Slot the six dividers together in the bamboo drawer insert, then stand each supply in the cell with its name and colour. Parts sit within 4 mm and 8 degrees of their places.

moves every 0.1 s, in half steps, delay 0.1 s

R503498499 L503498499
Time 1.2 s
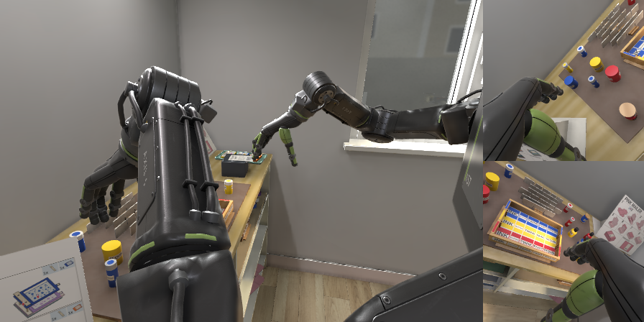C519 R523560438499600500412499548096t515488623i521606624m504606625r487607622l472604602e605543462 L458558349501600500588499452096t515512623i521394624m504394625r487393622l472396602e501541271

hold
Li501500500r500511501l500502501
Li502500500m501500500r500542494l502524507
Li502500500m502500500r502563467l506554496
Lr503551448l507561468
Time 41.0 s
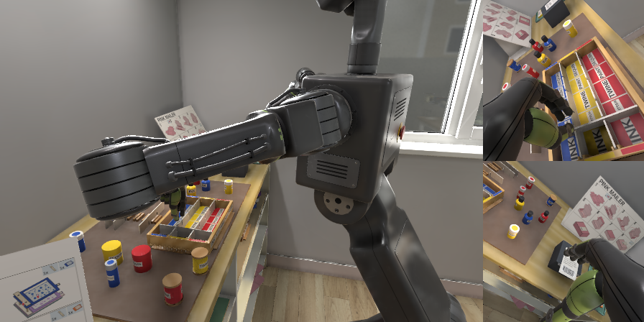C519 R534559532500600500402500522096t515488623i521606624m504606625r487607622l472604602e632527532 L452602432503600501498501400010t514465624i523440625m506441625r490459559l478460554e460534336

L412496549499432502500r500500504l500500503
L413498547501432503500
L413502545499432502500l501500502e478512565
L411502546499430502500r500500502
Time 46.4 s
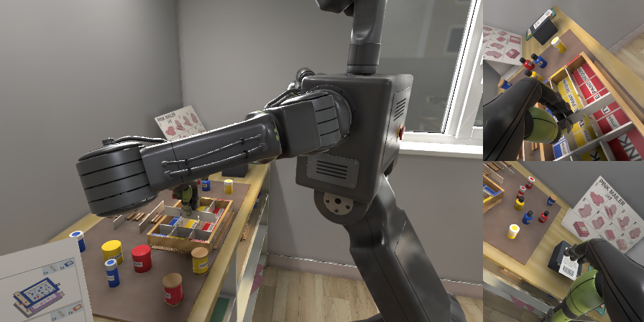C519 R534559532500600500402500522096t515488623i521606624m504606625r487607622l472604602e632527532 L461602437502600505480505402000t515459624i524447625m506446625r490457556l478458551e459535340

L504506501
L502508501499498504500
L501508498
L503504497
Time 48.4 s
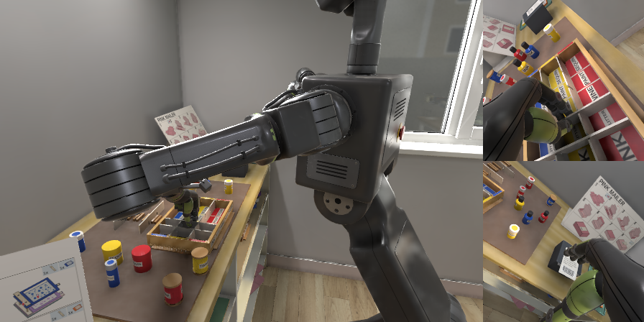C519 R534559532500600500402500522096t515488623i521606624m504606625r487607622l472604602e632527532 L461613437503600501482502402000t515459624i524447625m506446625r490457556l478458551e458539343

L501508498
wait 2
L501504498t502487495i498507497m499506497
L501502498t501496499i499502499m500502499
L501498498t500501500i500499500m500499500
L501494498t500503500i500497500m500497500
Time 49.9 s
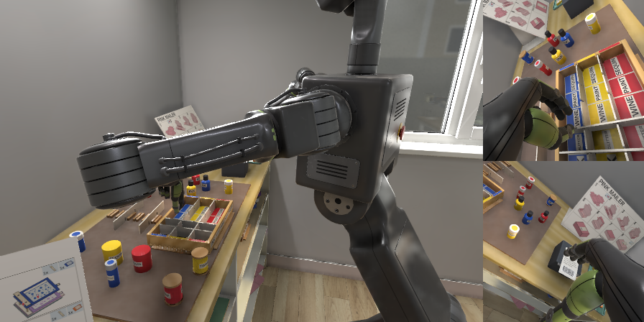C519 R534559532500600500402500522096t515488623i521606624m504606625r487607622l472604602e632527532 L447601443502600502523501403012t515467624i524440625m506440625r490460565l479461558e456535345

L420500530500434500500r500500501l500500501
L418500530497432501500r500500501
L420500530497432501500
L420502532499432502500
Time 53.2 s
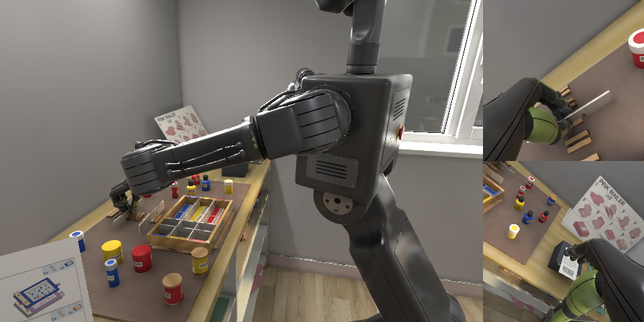C519 R534559532500600500402500522096t515488623i521606624m504606625r487607622l472604602e632527532 L407614459500600500598500480000t515459624i524446625m507446625r490460559l479460554e454548382

hold
L503490497t502483493l500499498
L503476497
L508458496500506500500m498509495r499499499e491476489
L518444496500516500500
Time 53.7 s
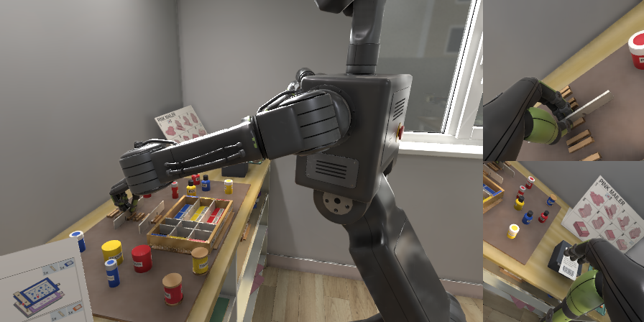C519 R534559532500600500402500522096t515488623i521606624m504606625r487607622l472604602e632527532 L407611459500600500598500479000t515459624i524446625m507446625r490459557l478459551e453545380

L539444492502530501500
L563456487501548503500r500498499l500499499
L579472484501562503500
L587482485502568501500
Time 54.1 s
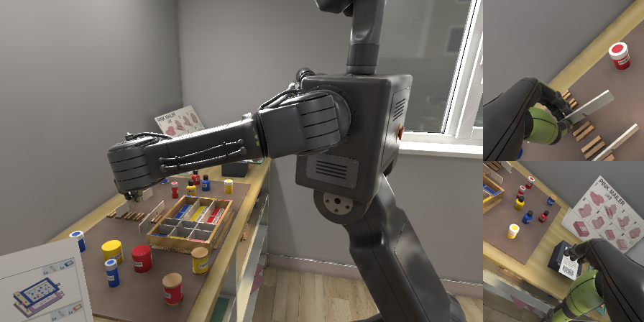C519 R534559532500600500402500522096t515488623i521606624m504606625r487607622l472604602e632527532 L417601457499600501588501453000t515459624i524446625m506446625r490457556l478458551e452541368

L590490484502570501500e504484442
L590494484502570501500e505480447
L587494485502570501500
L587494485502568501500
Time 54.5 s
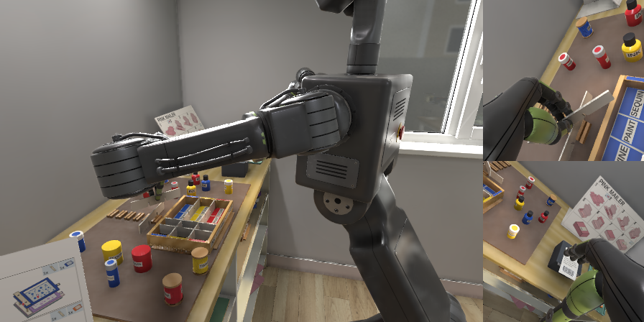C519 R534559532500600500402500522096t515488623i521606624m504606625r487607622l472604602e632527532 L434599455499600502559503419000t515459624i524446625m506446625r490457556l478458550e453538358

L589492485502570501500
L587492485504570499500
L580498487504564499500
L571506490503556499500
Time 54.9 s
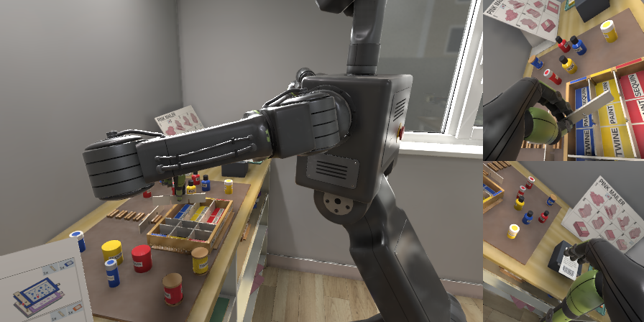C519 R534559532500600500402500522096t515488623i521606624m504606625r487607622l472604602e632527532 L455598451500600505505505400000t515459624i524446625m506446625r490457556l478458550e454535351

L551516492501542498500
L527524494501522498500
L509522497500508500500
L503510499500502500500
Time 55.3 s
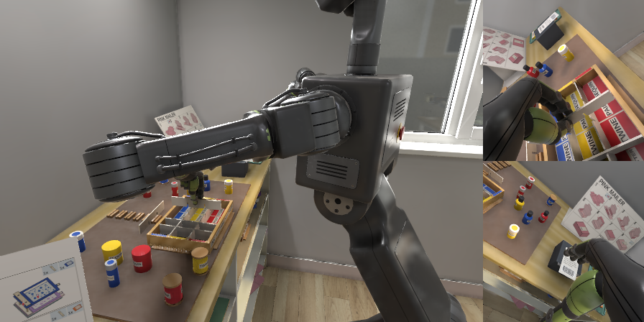C519 R534559532500600500402500522096t515488623i521606624m504606625r487607622l472604602e632528532 L464602450502600506480506402000t515459624i524446625m506446625r490457556l478458550e454537352

hold
hold
hold
L501500498499500502500
L499502497497500508500
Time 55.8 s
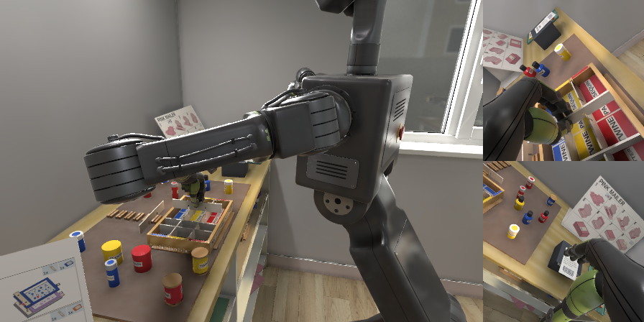C519 R534559532500600500402500522096t515488623i521606624m504606625r487607622l472604602e632527532 L464603450502600506480506402000t515459624i524446625m506446625r490457556l478458550e454537352

L499504497499500510500e497494508
L501506498
L501508498
L503508497499500502500
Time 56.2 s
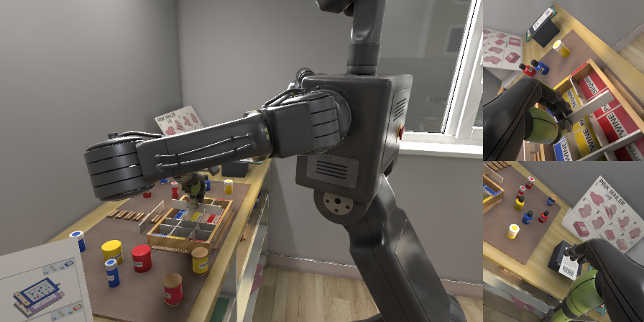C519 R534559532500600500402500522096t515488623i521606624m504606625r487607622l472604602e632527532 L464604450497600505479504402000t515459624i524446625m506446625r490457556l478458550e454537353

L503504497
L503506497
L503508497
L501510498499500497500
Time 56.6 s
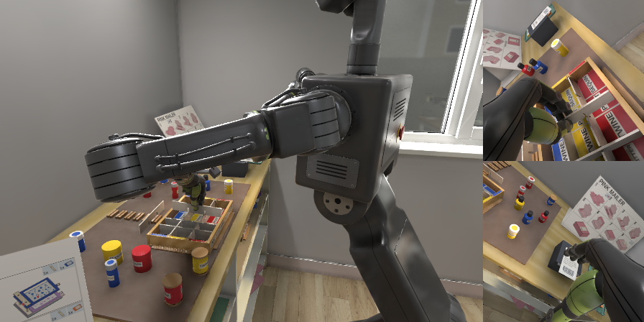C519 R534559532500600500402500522096t515488623i521606624m504606625r487607622l472604602e632527532 L464606450496600504479504402000t515459624i524446625m506446625r490457556l478458550e454537353

L498510499500500494500
L498510499498500493500
L498510499499500496500
L499510497
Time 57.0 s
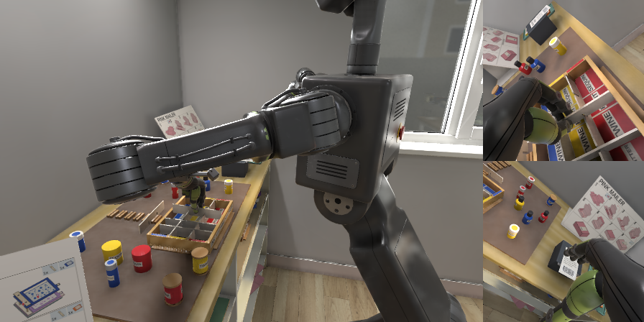C519 R534559532500600500402500522096t515488623i521606624m504606625r487607622l472604602e632527532 L464608450500600504479503402000t515459624i524447625m506446625r490457556l478458550e454538354

L499510497
L501510498
L503510499
L501512498i497510496
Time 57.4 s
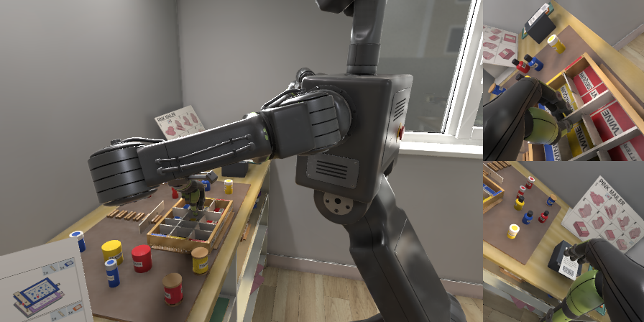C519 R534559532500600500402500522096t515488623i521606624m504606625r487607622l472604602e632527532 L464611450500600504479504402000t515459624i524446625m506446625r490457556l478458550e454540354

L501510498501500498500
L501510498
L501510498500500500500
hold
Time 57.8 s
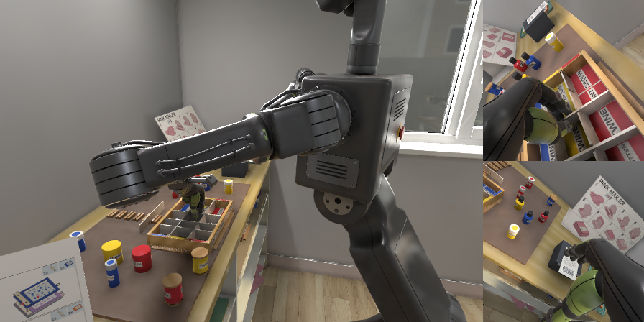C519 R534559532500600500402500522096t515488623i521606624m504606625r487607622l472604602e632527532 L464613450501600504479504402000t515459624i523447625m506447624r490457556l478458550e454541355

hold
hold
L499506496t502489496i499506498m500505498
L499502496t500497499i500501499m500501499
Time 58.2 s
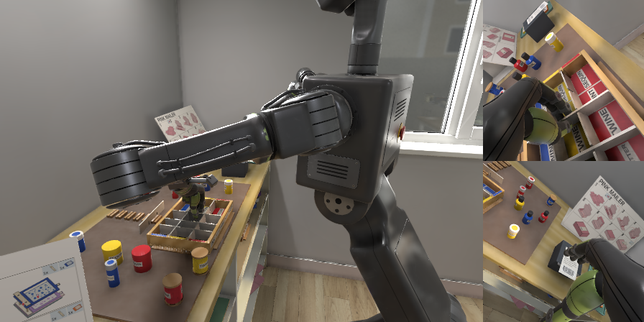C519 R534559532500600500402500522096t515488623i521606624m504606625r487607622l472604602e632528532 L464613450501600504479504402000t515459624i523447625m506447624r490457556l478458550e454541355

L501498496t500502500i500498500m500499500
L501494498t500503500i500497500m500497500
L501482498t500504500i500496500m500496500
L499466497500498500500
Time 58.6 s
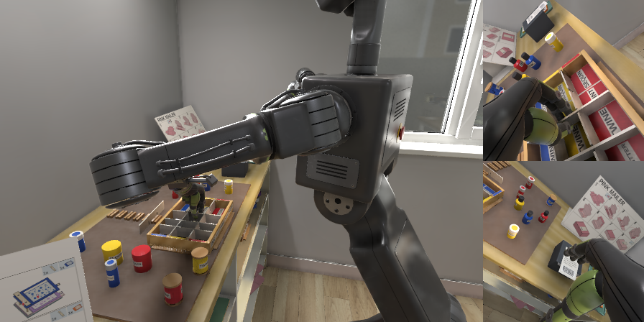C519 R534559532500600500402500522096t515488623i521606624m504606625r487607622l472604602e632528532 L464613450501600503479504402002t515461624i524445625m506445625r490457556l478458550e454540355

L491454497500488500500t500503500r500501502l500501501
L481450500500474500500i500498500m500498500r500502506l501502505e498476493
L466462501498454499500t500502501m500498501r500501504l500502504e499480491
L454476504498440499500i500499501r500503504l501502506
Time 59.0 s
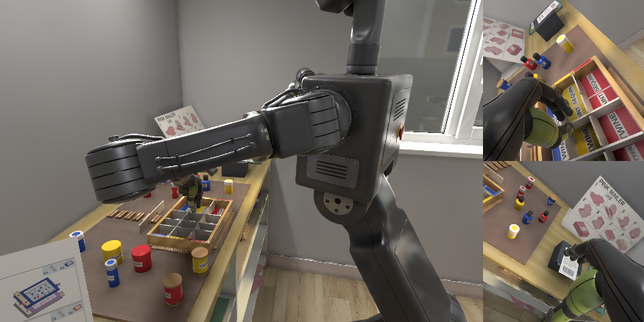C519 R534559532500600500402500522096t515488623i521606624m504606625r487607622l472604602e632527532 L461603450501600503493503400009t515465624i524441625m506441624r490458559l478460553e454536352

L448488504498434499500r500502504
L448496504498432499500l501500504
L448500504498430499500l500500502
L448500504500432500500r500500502
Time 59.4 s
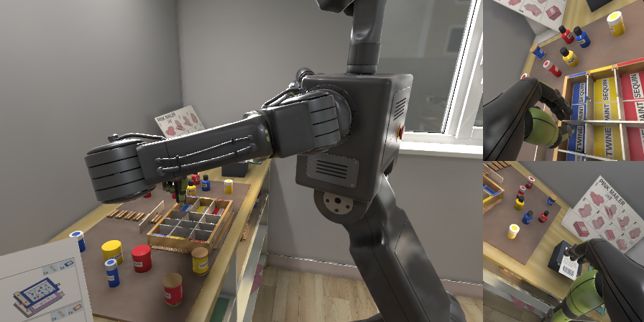C519 R534559532500600500402500522096t515488623i521606624m504606625r487607622l472604602e632527532 L449602451500600501542501409012t515466625i524440626m506440625r490460564l479461559e454539354

L448500504500432500500
L446500505501430498500r500499501e494512544
L448500504499432497500r500499501
L446500503498434499500
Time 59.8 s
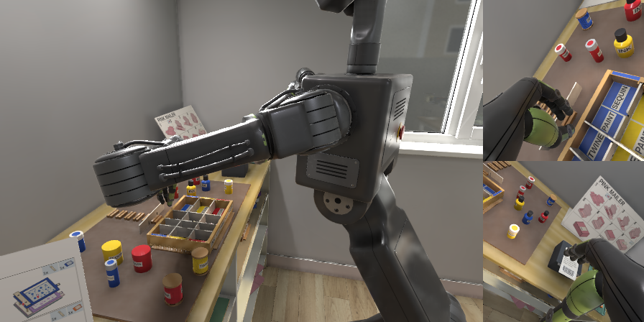C519 R534559532500600500402500522096t515488623i521606624m504606625r487607622l472604602e632527532 L438602452501600500581500441012t515466625i524440626m506440625r490460565l478461559e453542363

L453506503500440500500
L461512502500448500500
L477518501500466500500
L490522499500484500500
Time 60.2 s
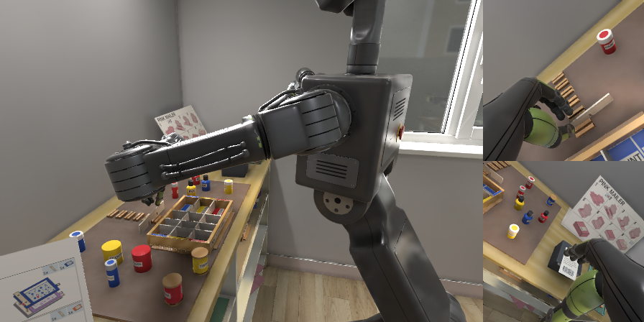C519 R534559532500600500402500522096t515488623i521606624m504606625r487607622l472604602e632527532 L428604453501600500598499479012t515466625i524440626m506440625r490460566l478461559e453546372

L497516497
hold
hold
hold
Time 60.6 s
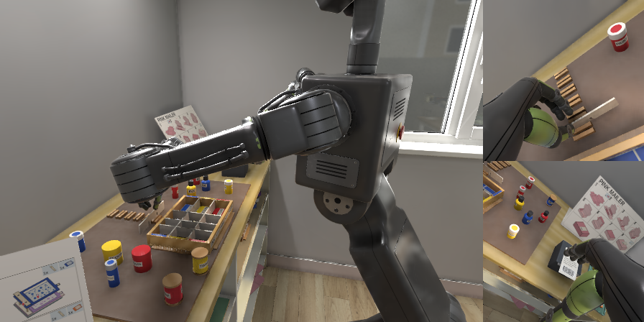C519 R534559532500600500402500522096t515488623i521606624m504606625r487607622l472604602e632527532 L427607453501600500599499483012t515466625i524440626m506440625r490460566l478461559e454547373

L501506498498500499500
L502514501e499500508
L503524499
L501526498t500494500i500506500m500505500
L501522496
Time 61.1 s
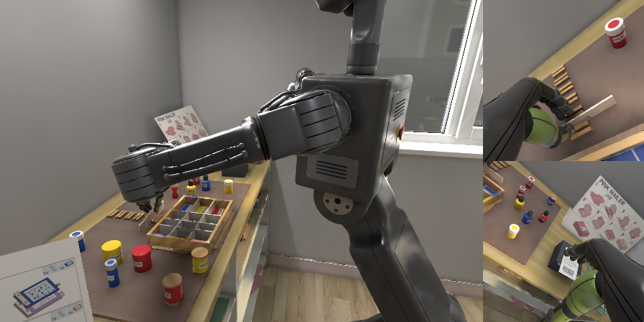C519 R534559532500600500402500522096t515488623i521606624m504606625r487607622l472604602e632527532 L427611454501600499599499483011t515466625i524440626m506440625r490460566l478461559e454548374

L501512498t500494500i500507500m500505500
L501506498t500494500i500505500m500506500
L501504498t501497499i499502499m500501499
Lt502490496i498505497m500503498r500500499l501500499
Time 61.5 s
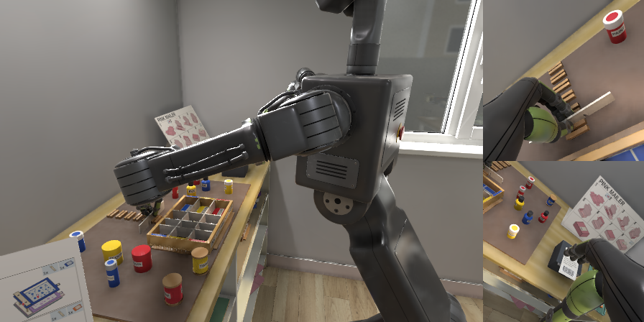C519 R534559532500600500402500522096t515488623i521606624m504606625r487607622l472604602e632527532 L427613454501600499599499483000t514461626i525447627m506446626r490460566l478461559e454549374

Lt502482493i497508496m499506496r500500497l501500497
Lt503478491i498510495m499508496
Li498511495r500500497
L503498497r500500497l501499498
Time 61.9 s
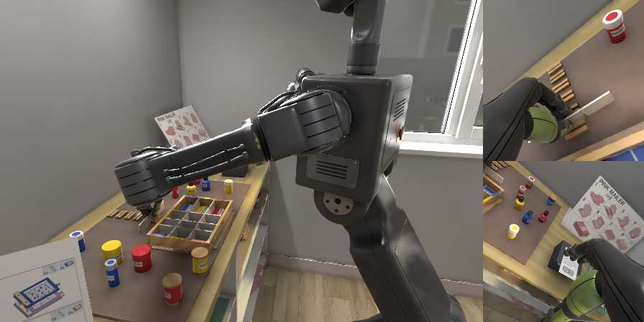C519 R534559532500600500402500522096t515488623i521606624m504606625r487607622l472604602e632527532 L427614454501600499599499483000t514459624i524447626m506446625r490460563l479461557e454549374

L503486497l501499498
L503468499500502500500r500500497l500499498
L506446500500508500500
L515436499500518500500m500509496r500499497l500500498
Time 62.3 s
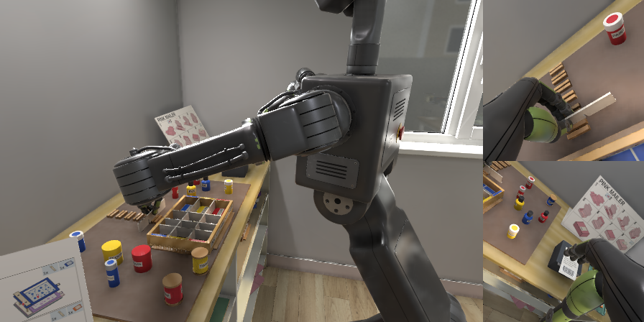C519 R534559532500600500402500522096t515488623i521606624m504606625r487607622l472604602e632527532 L428610454501600499598499482000t514459624i524447625m506446625r490460560l479460554e454547373

L533444503502538501500e492468472
L549462506502556501500r500499498l500499498e496472463
L557478506501566503500e499480460
L561488508501570503500m498509495r499499498
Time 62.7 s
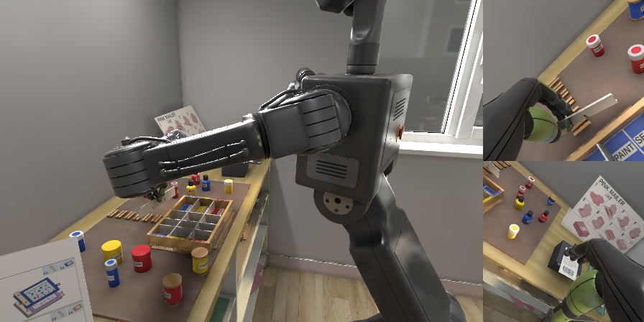C519 R534559532500600500402500522096t515488623i521606624m504606625r487607622l472604602e632527532 L435600455500600499588500452000t515459624i524447625m507446625r490459557l479459552e453541365

L560492510504572501500
L560492510504572499500
L561494508504572499500
L561496508504572501500
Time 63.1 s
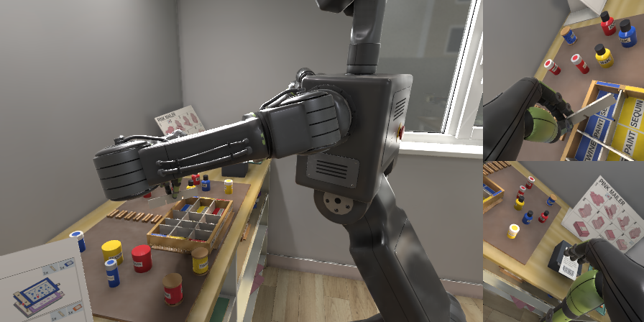C519 R534559532500600500402500522096t515488623i521606624m504606625r487607622l472604602e632527532 L449598458500600502551502414000t514459624i524447625m505446625r490458556l478459551e453539359

L559496507504570501500
L558494509503570499500e494480511
L552502509503564499500e494486517
L544510506504554499500e496496518
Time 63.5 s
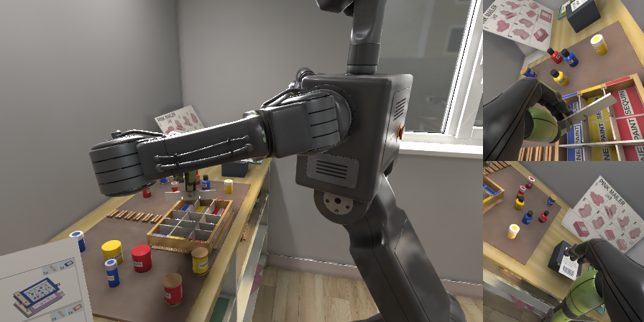C519 R534559532500600500402500522096t515488623i521606624m504606625r487607622l472604602e632527532 L461598460502600504501504400000t514459624i524447625m505446625r490458556l478459551e452536360

L528522503503534499500
L513526500500516500500
L505518497500506500500
hold
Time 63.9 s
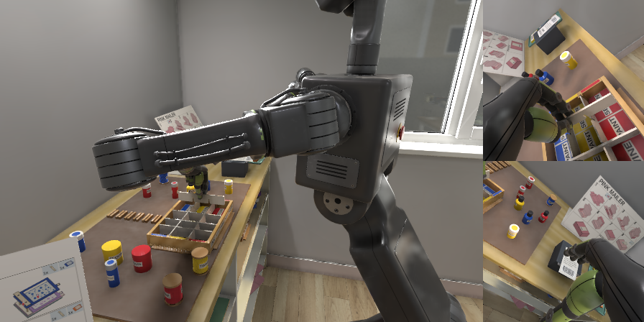C519 R534559532500600500402500522096t515488623i521606624m504606625r487607622l472604602e632527532 L466602461503600505479505402000t514459624i524447625m505446625r490458556l478459551e452538362

hold
hold
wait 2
L501500498500494506500
L503500499500490513500
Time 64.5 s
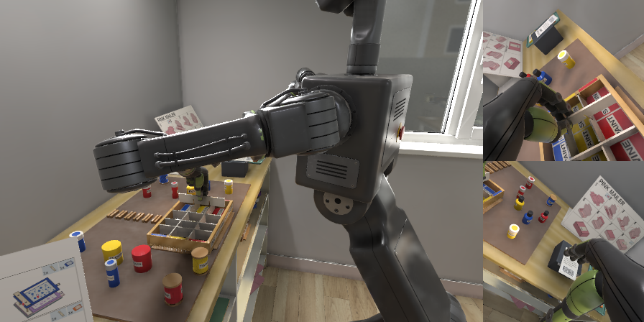C519 R534559532500600500402500522096t515488623i521606624m504606625r487607622l472604602e632527532 L466603461502600505480506402000t514459624i524447625m505446625r490458556l478459551e452538362

L503498499501490511500
L503498499502494507500
L501502498501496504500
L501506498
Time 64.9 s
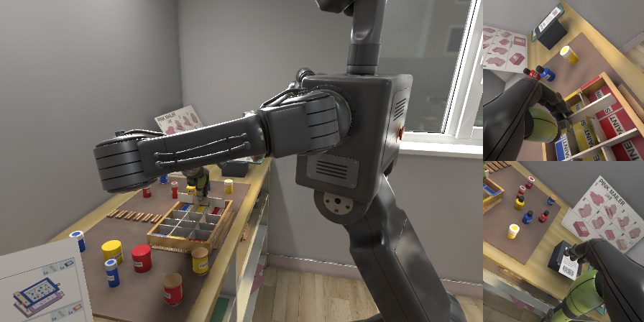C519 R534559532500600500402500522096t515488623i521606624m504606625r487607622l472604602e632527532 L466603461495600505485505401000t514459624i524447625m505446625r490458556l478459551e452538362

L503508499
L503506497
L503506497i496512495r500499499l500499499
L503508497
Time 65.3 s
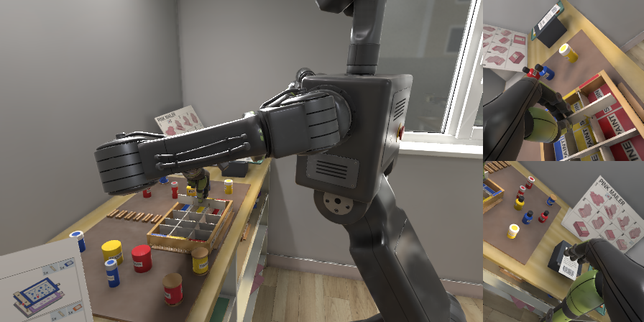C519 R534559532500600500402500522096t515488623i521606624m504606625r487607622l472604602e632527532 L467605461494600505486504401000t514459624i524447625m505446625r490458556l478459551e453539362

L501508498
L499510497499500496500
L497510497500500494500
L496510499500500494500
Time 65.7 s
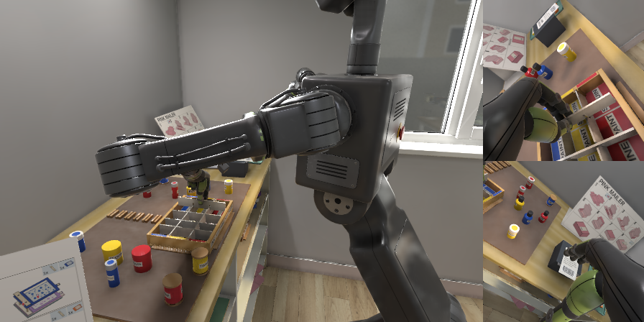C519 R534559532500600500402500522096t515488623i521606624m504606625r487607622l472604602e632527532 L467607461497600505486504401000t514459624i523447626m505446625r490457555l478458551e453540363

L498510499
L499510497
L501512498
L501512498
